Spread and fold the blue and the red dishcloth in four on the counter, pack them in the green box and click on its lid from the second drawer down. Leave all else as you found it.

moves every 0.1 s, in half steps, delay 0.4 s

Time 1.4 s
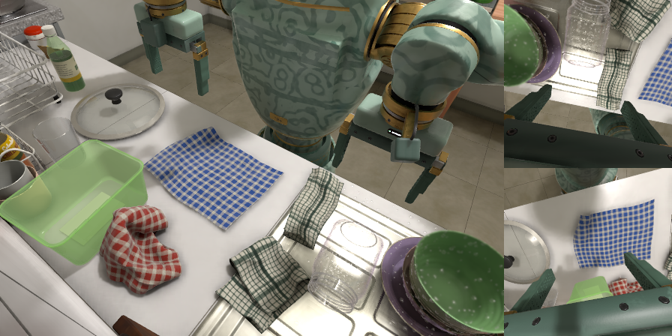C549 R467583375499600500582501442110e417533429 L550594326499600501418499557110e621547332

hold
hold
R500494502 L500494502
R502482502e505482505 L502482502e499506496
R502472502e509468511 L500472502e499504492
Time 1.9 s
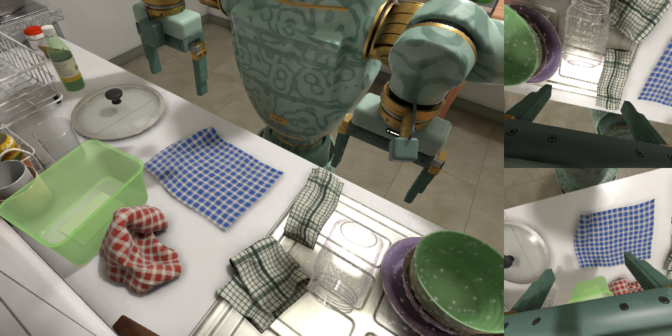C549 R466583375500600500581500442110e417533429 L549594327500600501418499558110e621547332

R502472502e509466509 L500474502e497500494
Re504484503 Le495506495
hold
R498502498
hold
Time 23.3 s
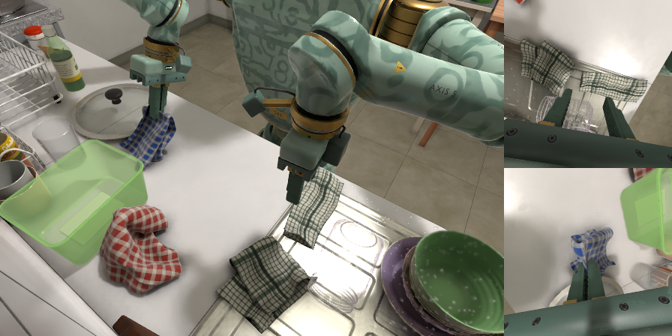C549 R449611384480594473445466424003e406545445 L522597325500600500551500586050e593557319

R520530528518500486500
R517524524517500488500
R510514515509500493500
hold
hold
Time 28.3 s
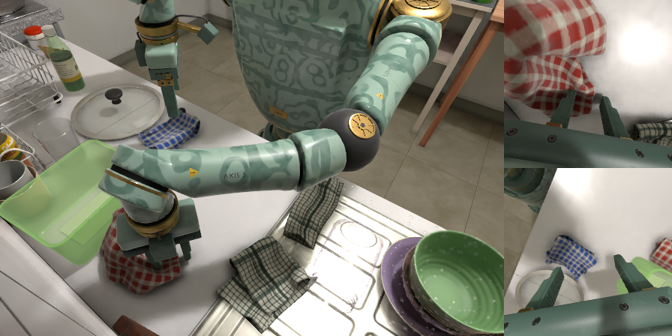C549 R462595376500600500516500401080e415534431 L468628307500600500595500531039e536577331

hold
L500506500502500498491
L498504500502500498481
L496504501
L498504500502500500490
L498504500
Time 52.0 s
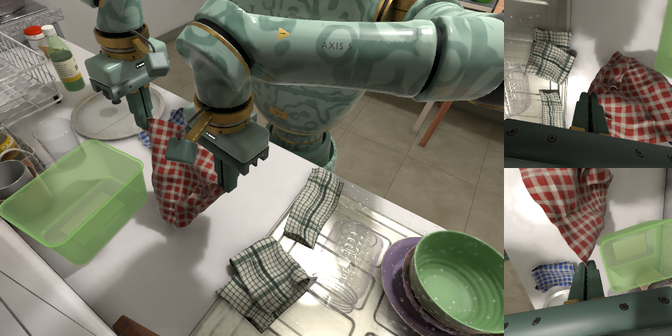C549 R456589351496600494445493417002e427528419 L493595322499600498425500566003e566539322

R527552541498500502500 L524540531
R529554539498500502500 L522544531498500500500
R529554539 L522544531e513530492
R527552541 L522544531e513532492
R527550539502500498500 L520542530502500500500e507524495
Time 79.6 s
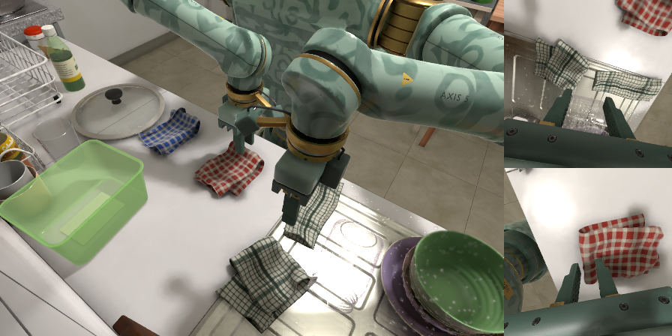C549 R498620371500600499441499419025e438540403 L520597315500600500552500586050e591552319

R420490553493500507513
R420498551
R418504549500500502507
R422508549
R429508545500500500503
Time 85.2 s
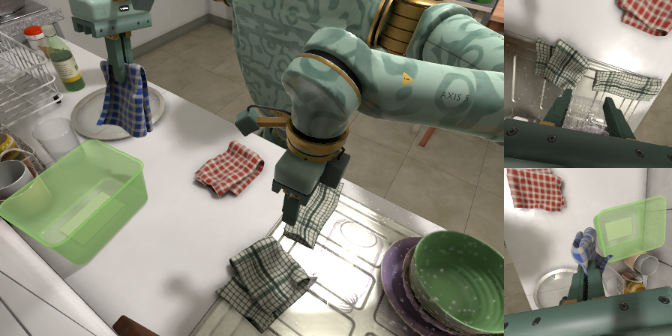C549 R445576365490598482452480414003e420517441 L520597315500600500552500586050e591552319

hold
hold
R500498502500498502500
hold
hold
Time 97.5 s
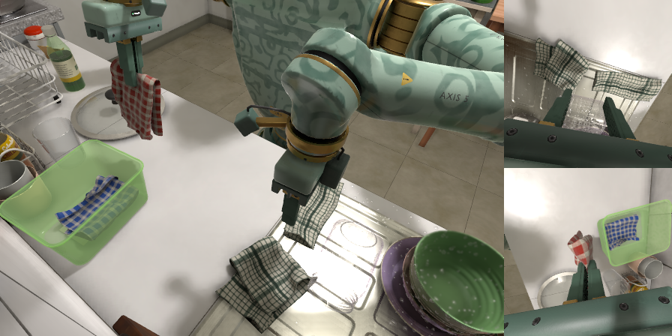C549 R448577366491598482452480415003e420518440 L520597315500600500552500586050e591552319

hold
hold
hold
hold
hold
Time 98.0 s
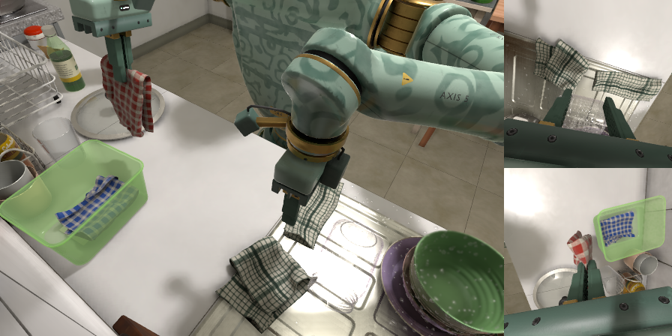C549 R445576366490598482453479414003e419518442 L520597315500600500552500586050e591552319

hold
hold
hold
hold
hold
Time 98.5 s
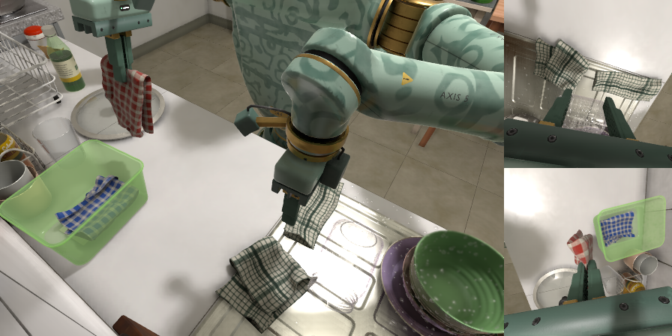C549 R445576366490598482453479414003e419518441 L520597315500600500552500586050e591552319

hold
hold
hold
hold
hold
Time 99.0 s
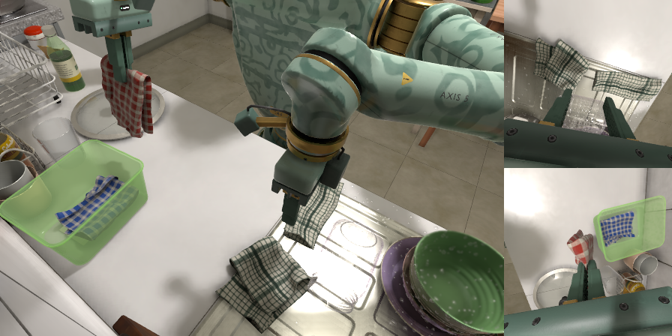C549 R445576366490598482453479414003e419518441 L520597315500600500552500586050e591552319

R492500483498500502500
R479500462496500502500
R468500440494500503500
R460498425491500505500
R455498417491500505500
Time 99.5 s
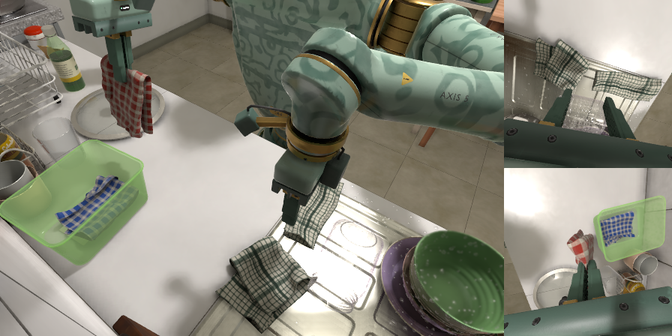C549 R445576366490598482453479414003e419518441 L520597315500600500552500586050e591552319

R452498413489500506500
R452502411489500506500
R453508415489500506500
R460520427491498505500
R468534442493498505500
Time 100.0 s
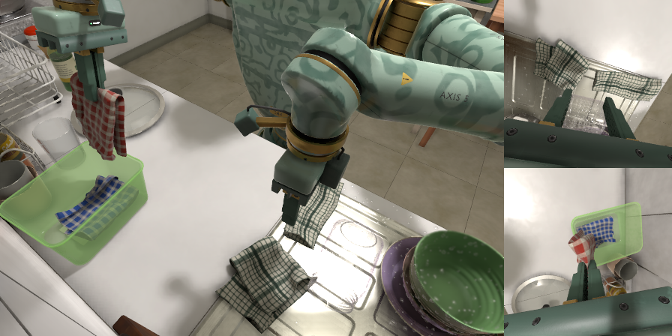C549 R435576347487596476453473416003e423522429 L520597315500600500552500586050e591552319

R476548455495500505500
R481556464494500503500
R484560472
R487562477
R494562487502500500500
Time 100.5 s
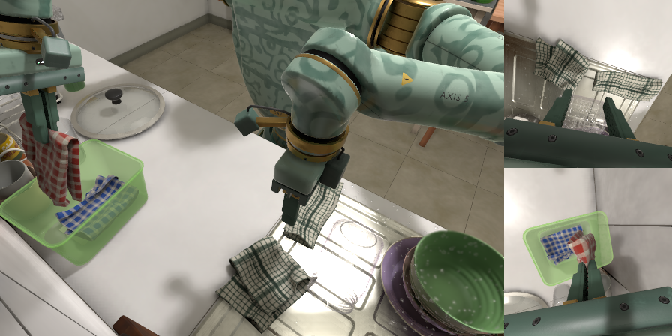C549 R425580329484594470455466417003e427529418 L520597315500600500552500586050e591552319

R502558500506500497500
R508552513511500493500
R511548523517500490500
R516546530521500489500
R518542532519500491500
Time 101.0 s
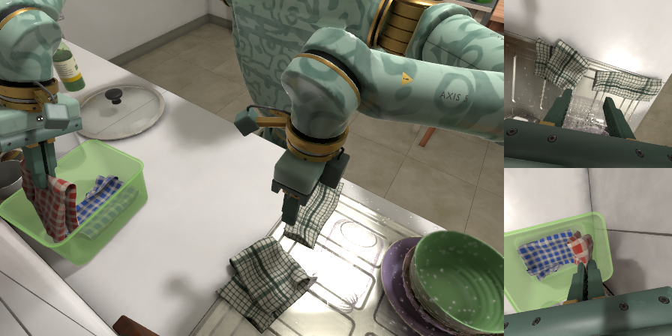C549 R421596322483594469455465418003e427539412 L520597315500600500552500586050e591552319

R519536534517500492500
R517532534517500492500
R519530534515500490500
R521528534515500492500
R516524532513500492500
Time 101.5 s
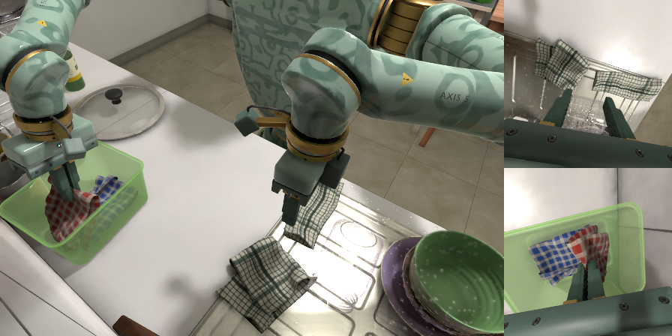C549 R424610328491598483453481414003e428545409 L520597315500600500552500586050e591552319

R516518528511500494500
R511510519507500495500
hold
hold
hold
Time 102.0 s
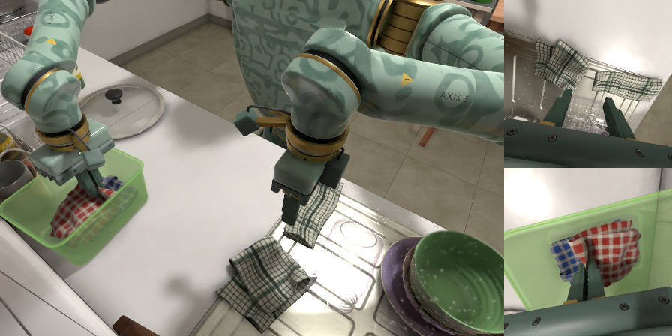C549 R429618336498600496452496413003e427548409 L520597315500600500552500586050e591552319

hold
R503496508500500500527
R508490515
R508476517
R508468515
R511476519
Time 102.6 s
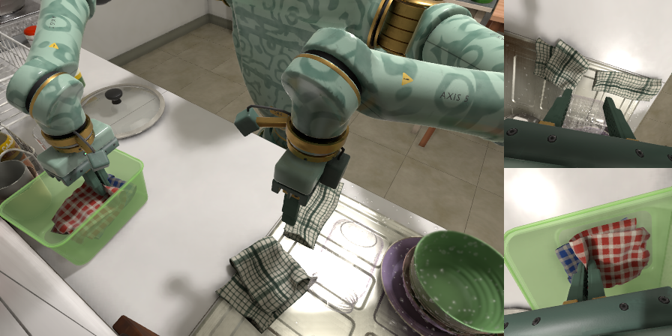C549 R430619339500600500452500412003e426549410 L520597315500600500552500586050e591552319

R513486523
R513494524
R513498524
R513498524
R511498523
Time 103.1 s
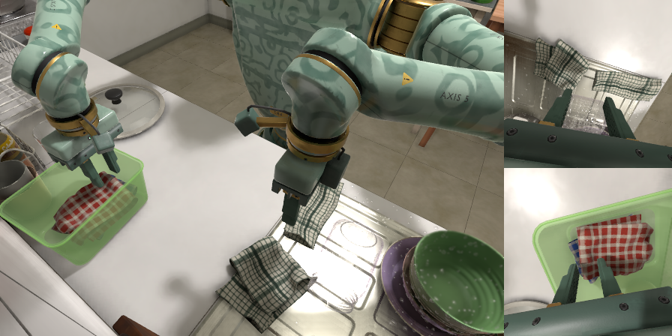C549 R432614343500600499452500413030e424544413 L520597315500600500552500586050e591552319

R508500513
R505500505
hold
hold
R495484495
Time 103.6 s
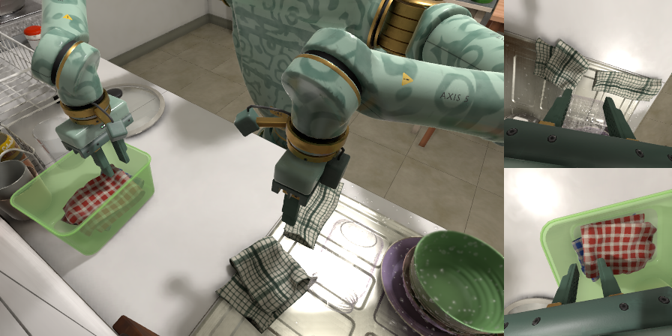C549 R435614349500600499452499412030e421542418 L520597315500600500552500586050e591552319

R493470489
R494456489
R497448494
R502436500
R507430505498500502500
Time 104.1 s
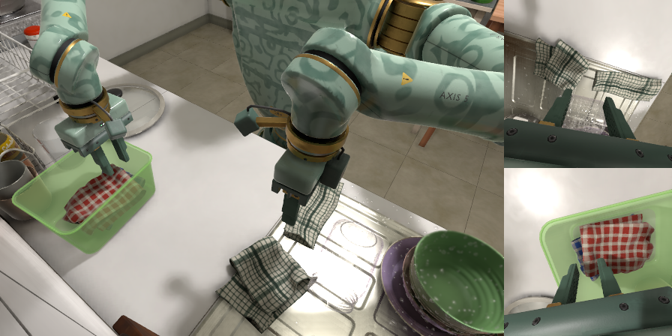C549 R435612348500600500451500413030e421542418 L520597315500600500552500586050e591552319

R513438508491498505500
R519452510481496511500e492462535
R524464513476494513500e487466542
R528468515472496514500e487470542
R530472514474496514500e487478540
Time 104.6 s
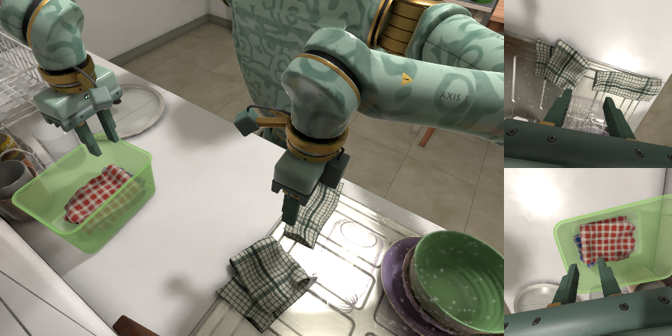C549 R436597347499600498452498412030e423534419 L520597315500600500552500586050e591552319

R526478513479496511500e492484529
R515488508487496506500
hold
R500498502500500500500
hold
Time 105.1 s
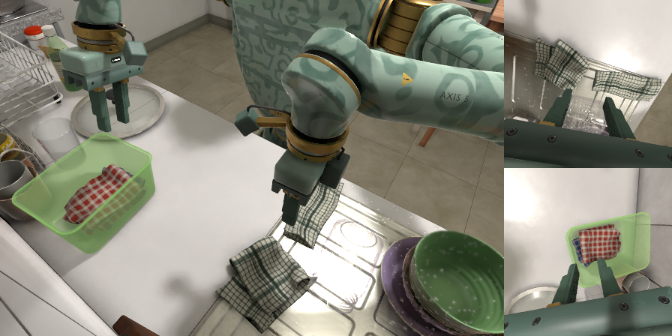C549 R443587350487596474458471414030e420525430 L520597315500600500552500586050e591552319

hold
B494499500
B483496500
B471493500
B461490501
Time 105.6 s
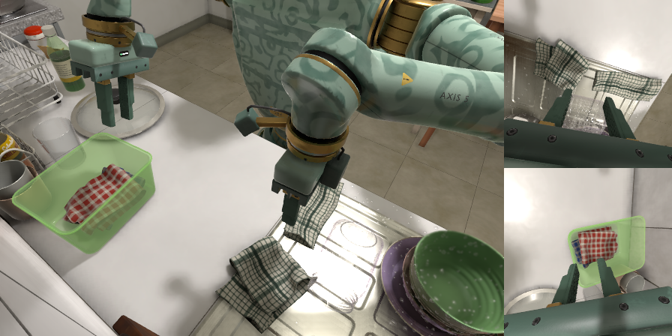C549 R443587351486595472459469414030e420525431 L520597315500600500552500586050e591552319

B451488501
B444486501
B439485500
B436485500
B436485500
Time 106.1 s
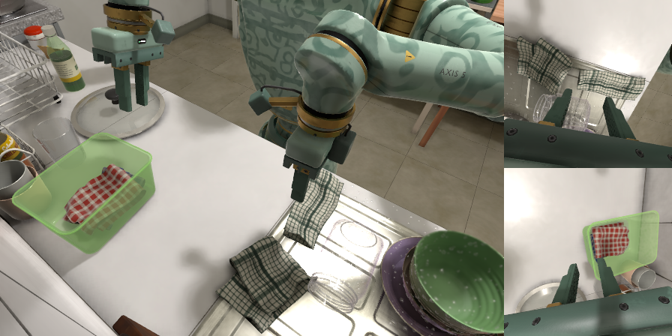C549 R450587366487595472459469414030e426525447 L526597331500600500551500586050e598552335

B438485501
B443486501
B450488500
R500500498 B458490500
B468492500
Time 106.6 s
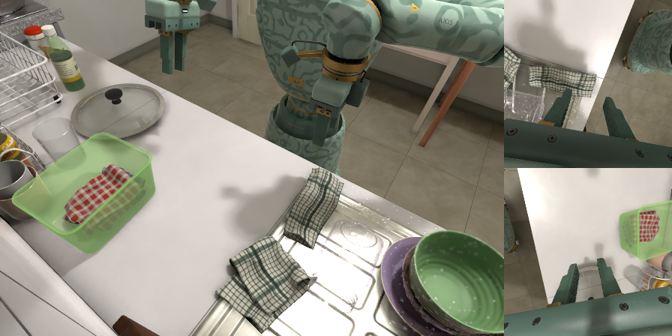C549 R461587395487595472459469414030e436525472 L538597360499600500551500586050e608552360

B480495500
B492498500
hold
hold
hold
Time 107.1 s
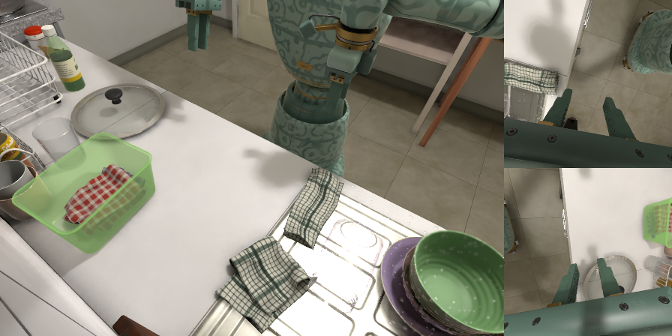C549 R470587417487595472459469414030e446525496 L547597382499600500551500586050e618552384

hold
hold
hold
R503504506502498500500 L496514515496502502500
R506510513504496499500 L490530530493502505497
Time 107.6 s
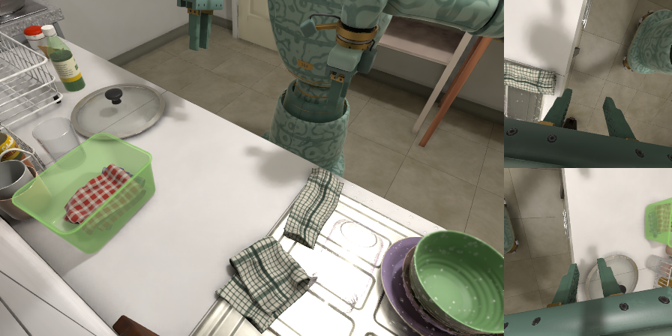C549 R470587418487595472459469414030e446525498 L547597382500600500551500586050e618552386

R509516519506492497500 L486550544489504507500
R509520521508490497500 L481562555487504510500
R512524527510490497500 L480568561485506512500
R514526530512488496500 L478570563483506512497
R514528530512488496500 L478570563483506512500
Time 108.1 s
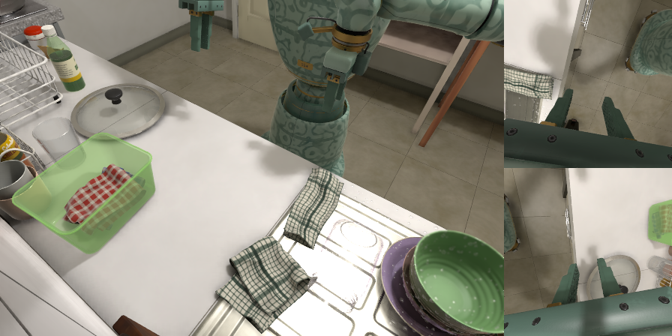C549 R471588419488596474461471413030e446525498 L546601386497600496552505585047e619554386

R514530530512486496500 L480572561485506510500
R514530532512486496500 L481574557485506510500
R516530532512486496500 L485578554483504512500
R514530532512488496500 L488582548478504515500
R514528532512488498500 L489584540474502517497
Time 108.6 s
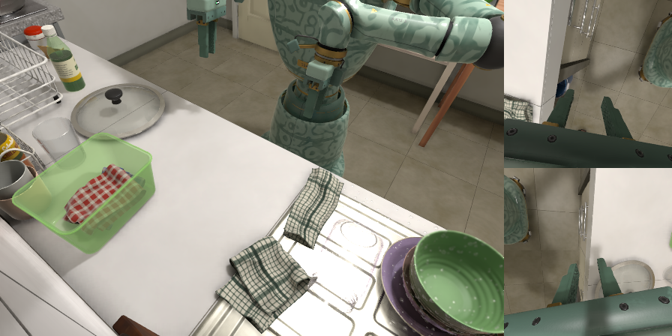C549 R474596426493598482469480407030e444528499 L540620402487598482555522581044e615565385

R512526531512488498500 L492584531473502522500
R514526528512488496500 L497584527471500524500
R511522525510490497500 L501584520471500522500
R509518521508492497500 L500578516472500520500
R506514515506494497500 L502562512478502517500
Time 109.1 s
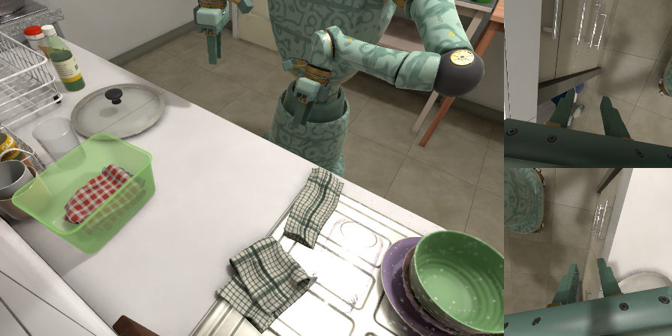C549 R478604434497600492481491402030e443531499 L536642414474590465553544573041e605582387

R506510511504496499500 L503542508483502512500
L502522504
hold
hold
hold
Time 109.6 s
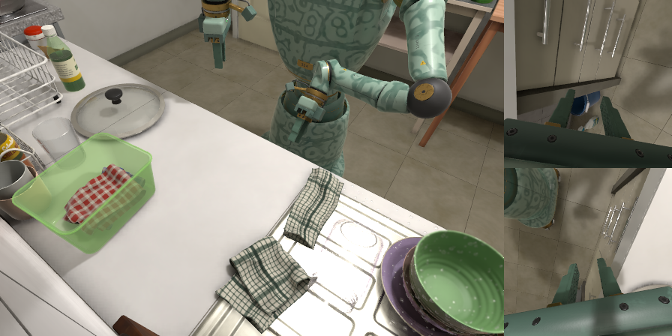C549 R480609440500600499488499401030e442533498 L536662419459574446544567560041e604603396

hold
hold
L500500498
hold
L500498498
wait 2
L481510496498498500500
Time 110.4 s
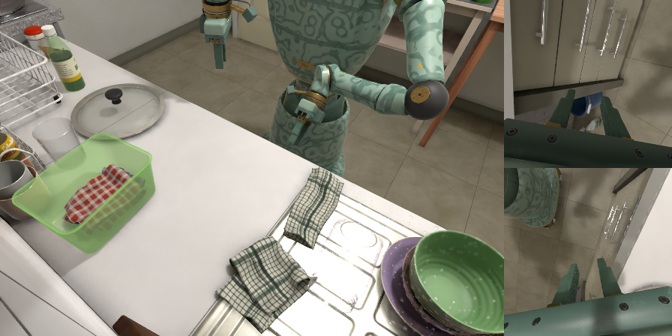C549 R480609440500600499489499401030e442533498 L536664419458572445543569558041e604605397

L461522491
L440534486496500502500e446504507
L427540481497502504500e437502510
L419544478497500504500e432506517
L415546479497500504500
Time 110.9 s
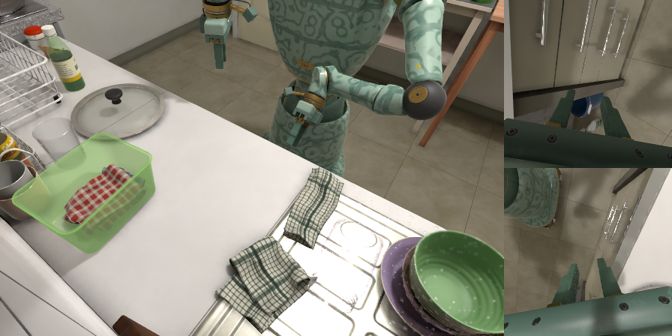C549 R481609440500600499489499401030e442533498 L533665418459572444542570558041e603605397

L415546479494502503500
L415546479494502503500
L415546479497500504500
L419546478497500504500e431508543
L433542478
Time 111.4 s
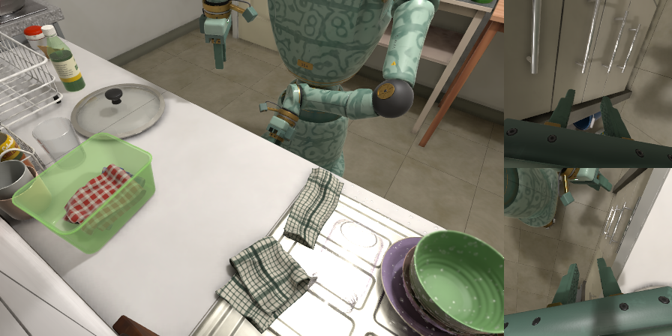C549 R480609440500600499489499401030e442533498 L513677412457568441540573555041e587607401

L447534479498502502500
L461530479
L471530478
L477530477
L481528474
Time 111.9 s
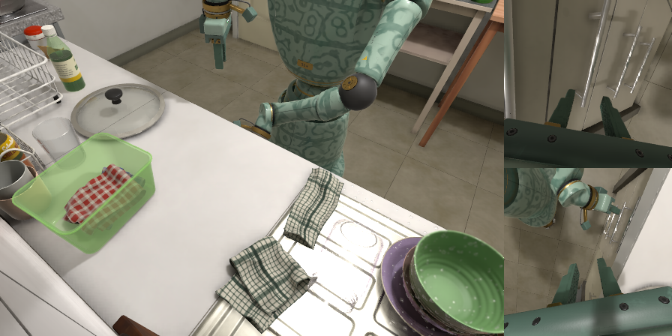C549 R480609440500600499489499401030e442533498 L492689406455565438538576552041e569610412

L483524476
L485522480
L491512489
L498502496
hold
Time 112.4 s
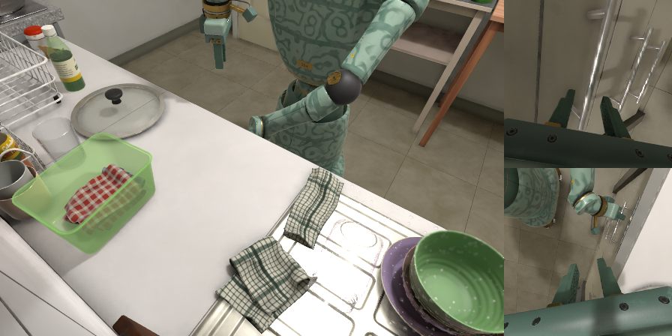C549 R480609440500600499489499401030e442533498 L485697399454564438538577552041e562613421

L502498500498500500488
L500498500
L500500500500500500500
hold
hold
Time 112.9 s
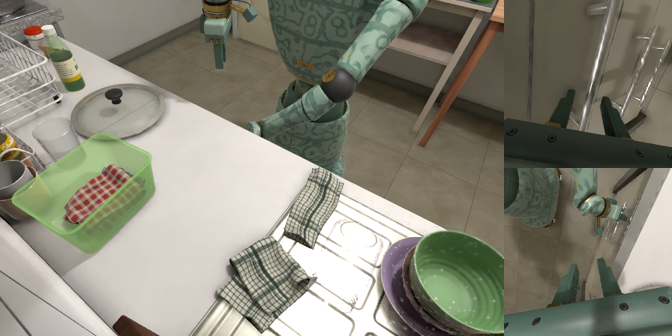C549 R480609440500600499489499401030e442533498 L483699397454564439538577552041e560614425

L500498502500500500488
hold
hold
L500498500500500500490
hold
hold
